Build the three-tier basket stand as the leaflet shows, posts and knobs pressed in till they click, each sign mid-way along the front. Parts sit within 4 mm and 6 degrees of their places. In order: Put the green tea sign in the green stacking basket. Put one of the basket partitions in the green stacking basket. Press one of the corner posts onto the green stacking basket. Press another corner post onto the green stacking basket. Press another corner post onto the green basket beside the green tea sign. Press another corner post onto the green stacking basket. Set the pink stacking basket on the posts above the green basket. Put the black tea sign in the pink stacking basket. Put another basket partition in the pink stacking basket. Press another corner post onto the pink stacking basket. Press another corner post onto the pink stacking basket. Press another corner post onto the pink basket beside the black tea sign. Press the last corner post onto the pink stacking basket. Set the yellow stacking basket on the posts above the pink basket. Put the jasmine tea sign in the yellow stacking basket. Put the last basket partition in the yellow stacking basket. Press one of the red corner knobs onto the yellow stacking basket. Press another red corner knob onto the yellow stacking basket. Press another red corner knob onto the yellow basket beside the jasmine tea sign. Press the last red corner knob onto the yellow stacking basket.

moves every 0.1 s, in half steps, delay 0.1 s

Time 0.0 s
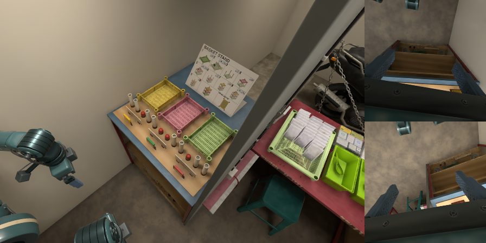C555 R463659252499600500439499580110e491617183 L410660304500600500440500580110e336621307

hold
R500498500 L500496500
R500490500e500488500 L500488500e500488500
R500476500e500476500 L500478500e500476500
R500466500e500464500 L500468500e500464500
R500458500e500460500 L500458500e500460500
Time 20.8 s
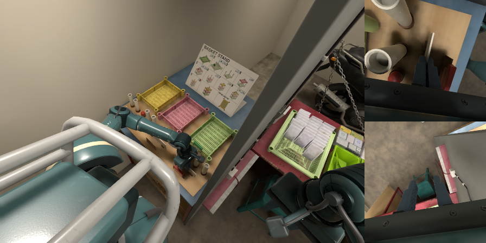C555 R558609264499600500440499580032e571577194 L517712330518597483430500429002e437654364

L489404518
L493398530501500502500
L502402539
L524424555501502504500
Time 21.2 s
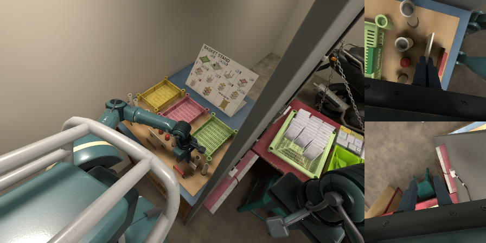C555 R557609264499600500440499580032e571577194 L516693335517597483430500429002e436646368

L547450567
L567480573503500503500
L577502576
L581512577504500501500
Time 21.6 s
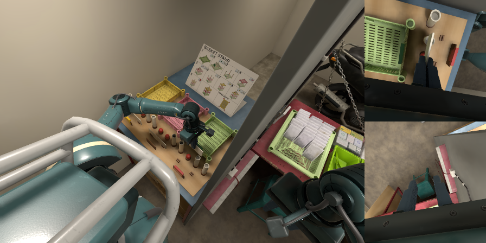C555 R557609264499600500440499580032e571577194 L526684349515598484430499429002e447643369

L581514577504500501500
L581514577505500503500
L581520575
L576534566504500501500
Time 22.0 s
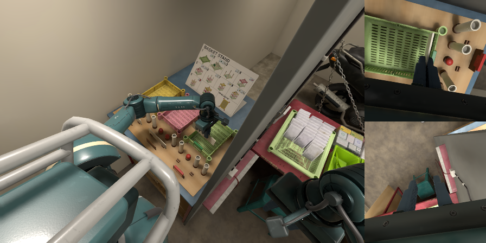C555 R557609264499600500440499580032e571577194 L542686365513598485429499429002e463641365

L565550553
L543558530504498501500
L521558512
L505538503
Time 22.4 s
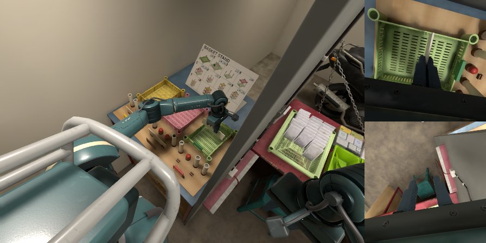C555 R558609264499600500440499580032e571577194 L553696374512598487430499429002e475642359

hold
hold
hold
L500502500
L498506501
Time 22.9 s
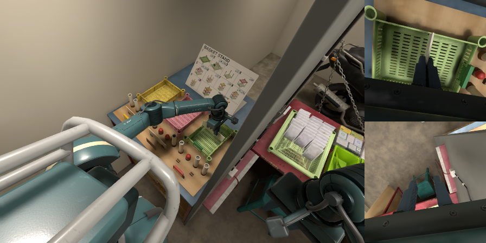C555 R558609264499600500440499580032e571577194 L553699374512598488430500429002e475643359

L498510501501502502500
L499512503
L501512502
L500512500
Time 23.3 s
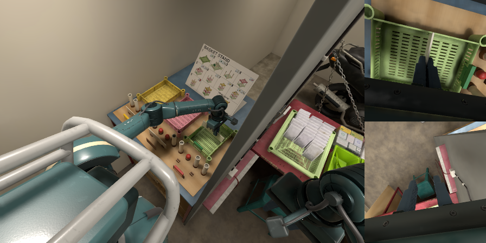C555 R558609264499600500440499580032e571577194 L553701374511599488429499429002e475643359

L501510497
L503506497
L503504497497500497500
L500506500494500494500
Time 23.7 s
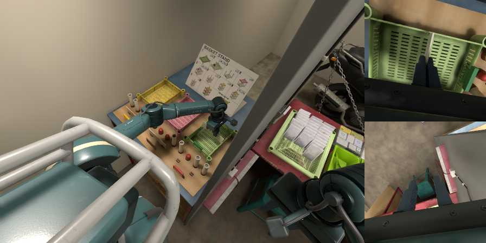C555 R558609264499600500440499580032e571577194 L553703374511599488429499429002e476644358

L499508503493500492500
L499508503494500494500
L499508503
L498510501
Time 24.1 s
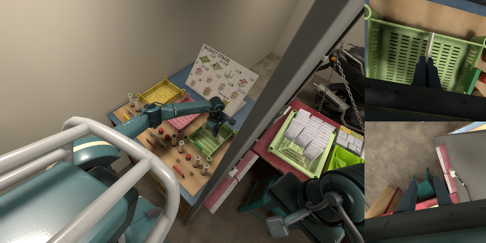C555 R557609264499600500440499580032e571577194 L553705374516597483429500429002e474645359

L500512500
L500512500
L500512500
L500512500
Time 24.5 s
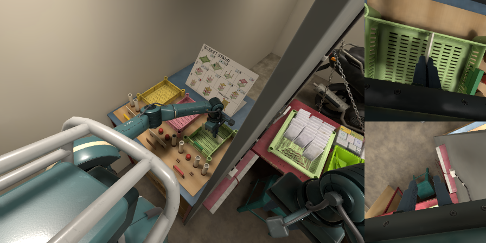C555 R558609264499600500440499580032e571577194 L553707374516597483429500429002e474646358

L500512500
L500512500
L500512500
L500512500
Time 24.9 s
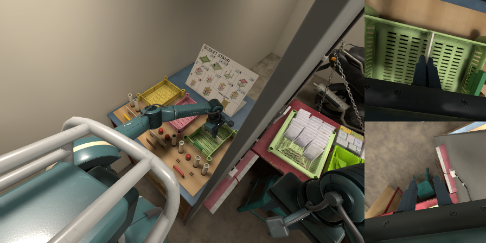C555 R558609264499600500440499580032e571577194 L553710374516597483429500429002e474647358

L500512500
L500512500
L500512500
L500510500
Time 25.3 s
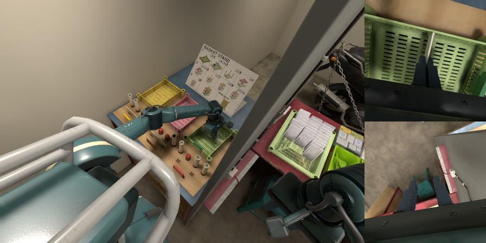C555 R557609264499600500440499580032e571577194 L553712374516597483429500429002e475648357

L500510500
hold
L500500500
hold
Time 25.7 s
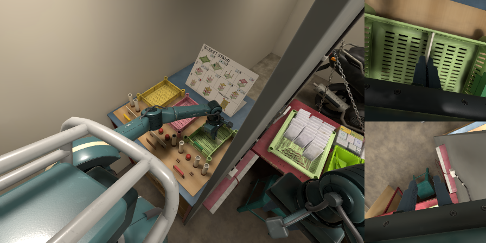C555 R557609264499600500440499580032e571577194 L553712374517597483429500429002e475648357

L500502500500500500500
hold
hold
hold
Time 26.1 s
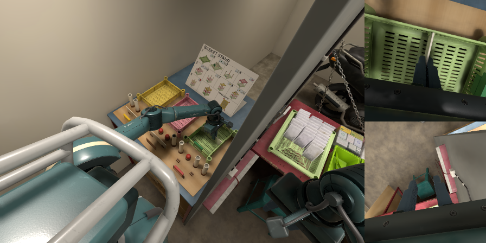C555 R557609264499600500440499580032e571577194 L553712374517597483429500429002e474648357

L499502498501500502540
L499502498501500502540
L500500500500500500538
hold
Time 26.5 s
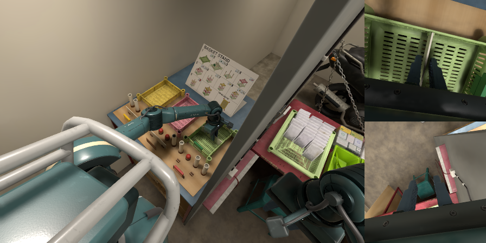C555 R558609264499600500440499580032e571577194 L553712374516597483429499429024e475648357

hold
hold
hold
hold
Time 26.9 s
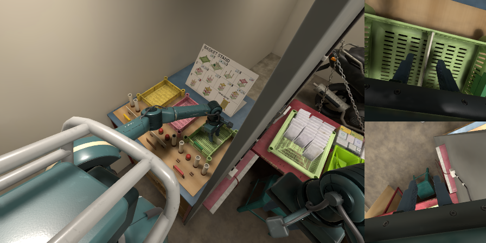C555 R558609264499600500440499580032e571577194 L553712374517597483429500429044e474648357

L500484500
L500456500
L488432489499498496500
L466426465493494492500
L443440441488490487500
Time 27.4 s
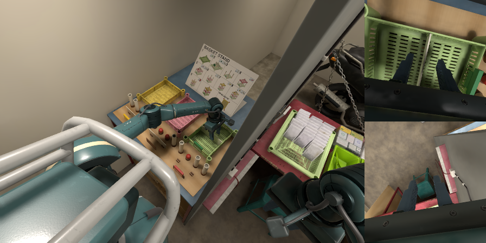C555 R558609264499600500440499580032e571577194 L552702372519597482430501429044e467646362

L433456423484488484500
L431470411482488483500
L436478405481488481500
L439488402481488479500
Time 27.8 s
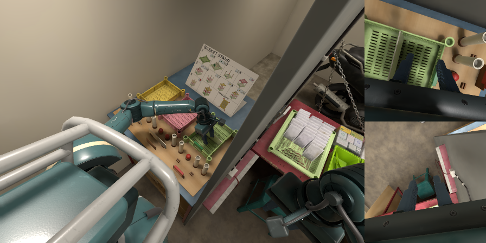C555 R557609264499600500440499580032e571577194 L539694356532591475436501423044e444649367

L444500398479488480500
L461526412482490485500
L486560442489494491500
L501580470494498496500
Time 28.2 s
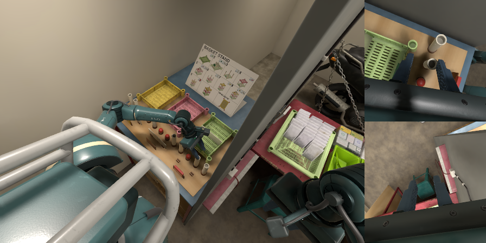C555 R557609264499600500440499580032e571577194 L530696337546583469443500418044e430653365

L505576488
L501554496
hold
L500506500
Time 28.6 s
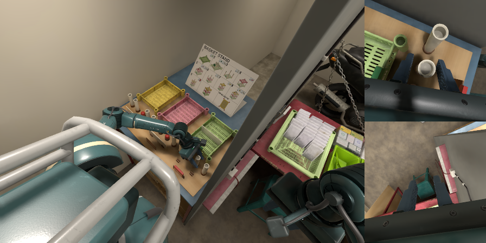C555 R558609264499600500440499580032e571577194 L530710335547582467443500418044e430658362

hold
L500500500
L500500500500500500460
L500500500500500500460
L500500500500500500460
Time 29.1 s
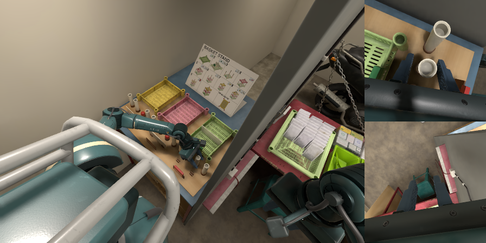C555 R557609264499600500440499580032e571577194 L530710335547582467443500418038e430658362

L500500500500500500466
hold
hold
L500486500
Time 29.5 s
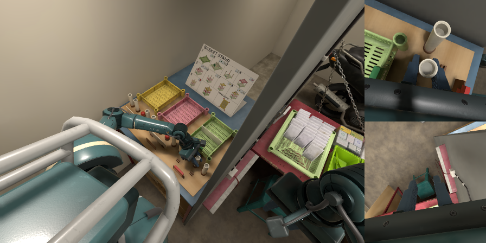C555 R558609264499600500440499580032e571577194 L530710335547582468443500418023e430658362

L500460500
L509436510500494500500
L528426527500484500500
L547430542500474500500
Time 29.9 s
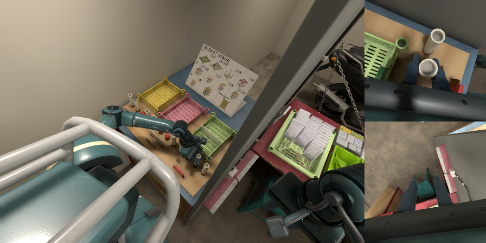C555 R557609264499600500440499580032e571577194 L532700336548582469446500416023e432655364

L561446552500468500500
L566460556500464500500
L567470558500462500500
L567474558500462500500
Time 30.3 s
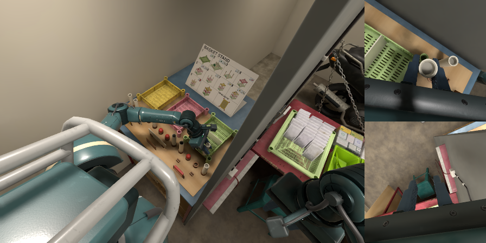C555 R558609264499600500440499580032e571577194 L544690347553582481467499406023e442653365

L565478559500462500500
L565482559500462500500
L565484559501462497500
L565488559502462499500
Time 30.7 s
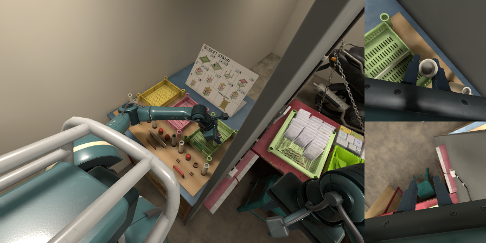C555 R557609264499600500440499580032e571577194 L557686360556582495493499400023e454652363

L565490559500464500500
L565494559500464500500
L565500559501462497500
L563510558502462499500
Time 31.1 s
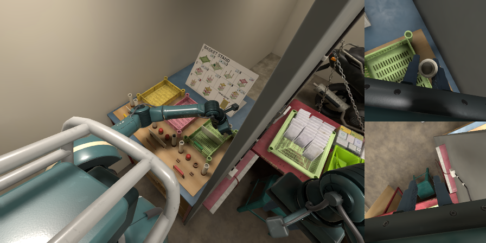C555 R558609264499600500440499580032e571577194 L570684372556582510519499402023e468650360

L559522554500464500500
L548534544500472500500
L530546528502482499500
L513540515
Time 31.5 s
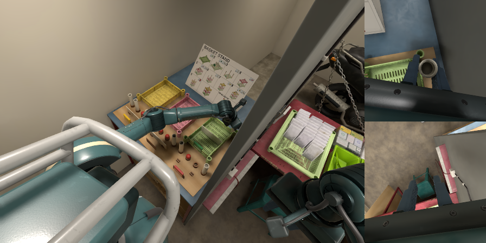C555 R558609264499600500440499580032e571577194 L581689382552583523541499409023e480648353

L504522505
hold
L499502498500500500500
hold
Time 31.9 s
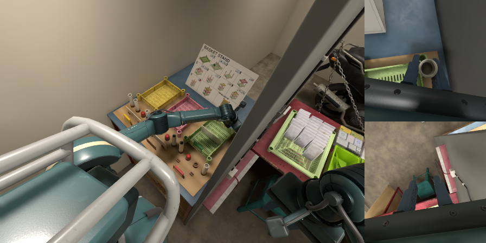C555 R557609264499600500440499580032e571577194 L582693383552582525543500410023e481649352

hold
L516500512
L531500519
L533502517
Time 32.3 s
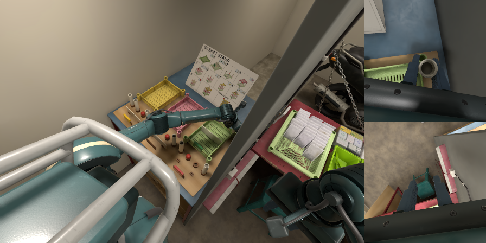C555 R557609264499600500440499580032e571577194 L584693385552582524543500410023e485646350

L520508508
L508516504
L503522503
L502528499
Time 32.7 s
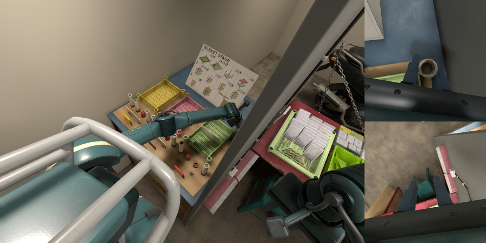C555 R557609264499600500440499580032e571577194 L588695387552582524543500410023e489645347

L500532500
L498530501
L500520500
L498522501
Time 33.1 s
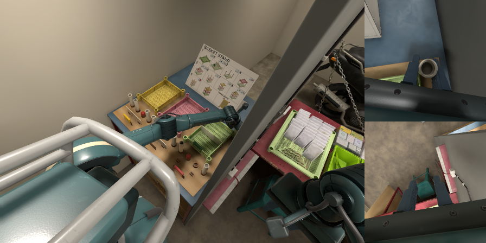C555 R557609264499600500440499580032e571577194 L588699387552582525543500410023e490646345

L498520501
L498512501
L498502501
L498498501
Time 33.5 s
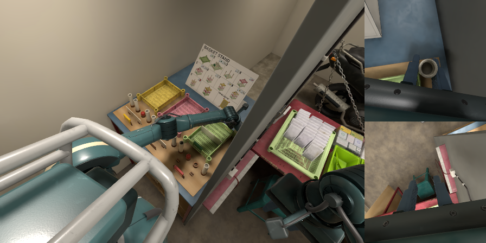C555 R557609264499600500440499580032e571577194 L588700386551582525543501410023e490646346

hold
hold
hold
L500500500497500499521
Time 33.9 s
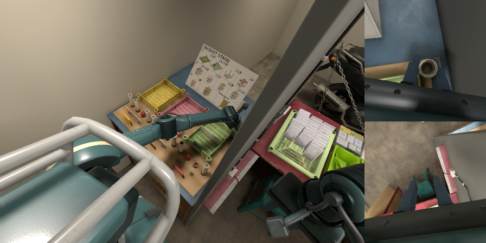C555 R557609264499600500440499580032e571577194 L588699387552582525543501410023e490646346

hold
hold
hold
L499496498
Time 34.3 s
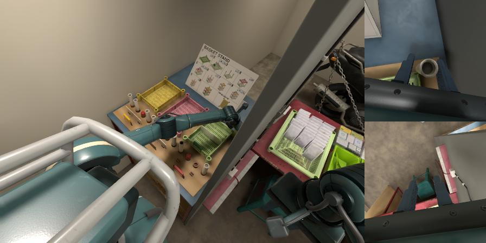C555 R557609264499600500440499580032e571577194 L588700387552582524543500410044e490646346

L492472494
L480446492
L465426484
L453422471
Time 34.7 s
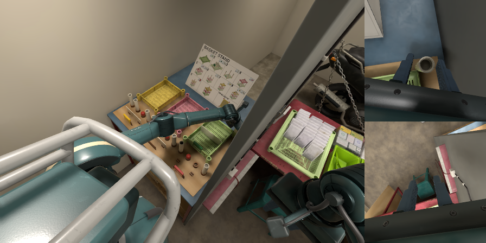C555 R558609264499600500440499580032e571577194 L585692385552582525543500410044e483646352

L437442449499504503500
L427470429497506505500
L423492416497508505500
L424500413497508505500e438530516
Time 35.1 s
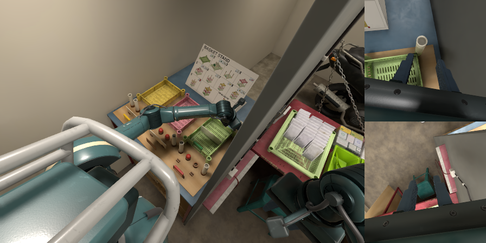C555 R557609264499600500440499580032e571577194 L572682374552583523541500409044e468649360

L425506411497508505500
L425508411497508505500
L425512411497508505500
L427516410497508505500
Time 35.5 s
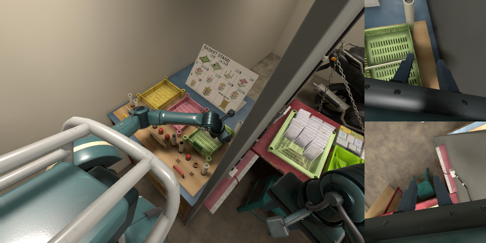C555 R558609264499600500440499580032e571577194 L557682355551584519535500407044e457654362

L429520409497510505500
L433526410497510505500
L445544415497508505500
L459562423497508505500
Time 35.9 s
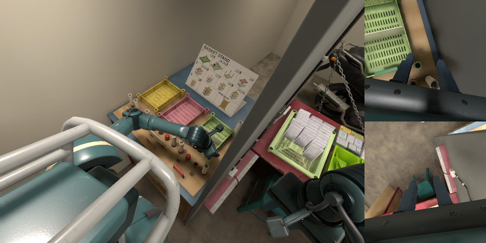C555 R557609264499600500440499580032e571577194 L543687337549586515529500404044e451659360

L480580452
L500592479
L507586496
L504566499
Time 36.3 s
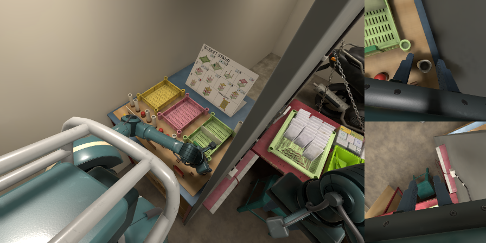C555 R557609264499600500440499580032e571577194 L540704328548587513527500404044e448666356

L500536500
L500514500
hold
hold
